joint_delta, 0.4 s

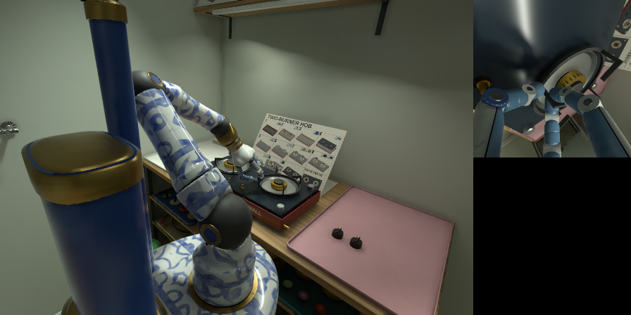R joints -105 46 -73 115 7 44 79, 430 203 114, 44 -44 -78, 56 -54 62, 3, tips 0 -19 146, 4 2 146, -5 2 146. Torso joints 478. Base. Camera -220 -291 527, 67 64 -38, 70 -71 4

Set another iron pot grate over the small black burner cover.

R507510512504507488504501t500507497i488492492m511494493 B500500500
